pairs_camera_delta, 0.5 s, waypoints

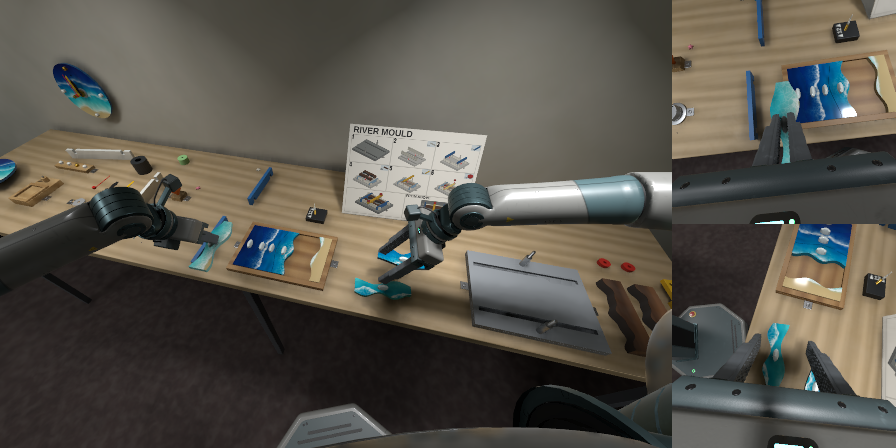R 125 103 680, -49 52 70, 12 -76 64, 76. L -331 38 697, 10 22 97, 98 16 -14, 12. Base. Camera 700, 0 -65 -76

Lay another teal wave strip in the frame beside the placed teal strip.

R: position x=+39 y=+31 z=+11 rotation rx=-0.3 ry=+0.1 rz=-0.3 | L: position x=+0 y=+0 z=+0 rotation rx=-0.1 ry=+0.2 rz=-0.3 grip=-12 | base forward=+0 left=+0 turn_left=+0.0
